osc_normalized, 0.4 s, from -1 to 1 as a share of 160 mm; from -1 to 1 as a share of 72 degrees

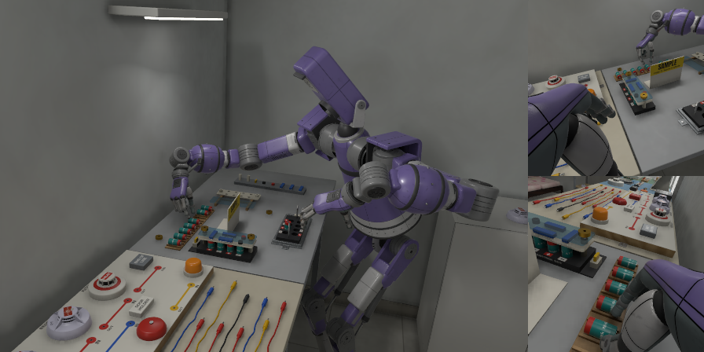R 571 -274 869, -30 23 -93, 64 77 -1, 15, tips 15 26 125, 16 68 126, 7 44 74, -10 41 66. L 361 297 1062, -27 -32 -91, -76 64 0, 96, tips 15 12 123, 21 -106 124, 4 -106 125, -13 -107 122. Base. Camera 1012 1175 1582, -43 -83 -35, -90 44 5

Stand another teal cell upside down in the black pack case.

[0.001, 0.014, -0.050, 0.000, 0.000, 0.000, 0.68, 0.000, 0.000, 0.000, 0.000, 0.000, 0.000, 0.000, 0.000, 0.000, 0.000, 0.000, 0.000, 0.000, 0.000, 0.000, 0.000, 0.000, 0.000, -1.00, 0.000, 0.000, 0.000, 0.000, 0.000, 0.000, 0.000, 0.000, 0.000, 0.000, 0.000, 0.000, 0.000, 0.000, 0.000]
